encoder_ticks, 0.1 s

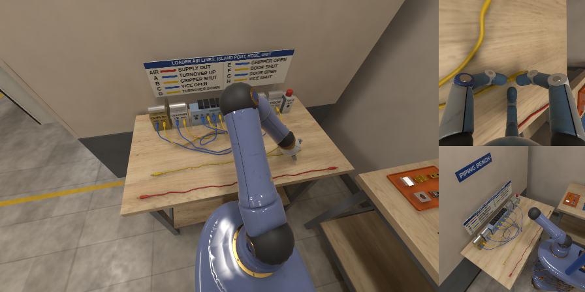R joints -10 49 -51 124 -43 -12 154, 435 -344 21, 23 -57 -79, -67 -68 30, 18, tips 0 -18 133, 14 8 132, -14 8 133. Torso joints 542. Base. Head -12 52. Camera 14 135 710, 60 -13 -79, -21 -98 0
1933,2608,1470,3458,1563,1907,3796,18,0,-18,133,14,8,132,-14,8,133,542,0,0,2048,1912,2639

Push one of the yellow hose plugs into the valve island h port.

2006,2547,1569,3416,1547,2047,3831,24,0,-20,133,17,10,132,-17,10,133,542,0,0,2048,1912,2639
